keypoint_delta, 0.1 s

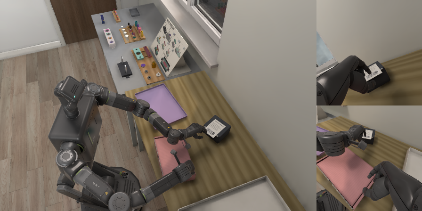R 89 1249 615, -39 88 26, 83 21 52, 18, tips 15 24 124, 15 70 125, 6 43 75, -10 40 66, -21 39 60. L 251 1294 859, 60 79 16, -64 59 -50, 11, tips 15 -28 125, 15 -65 125, 6 -44 75, -10 -40 66, -22 -39 59. Base. Camera 2304, -2 76 65, 100 2 0

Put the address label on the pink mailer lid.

R527504488466479491469491499t500500500i499500500m500500500r500500500l500500500 L506526498523479526512479520t500500500i499500500m500500500r500500500l500500500 B500500500
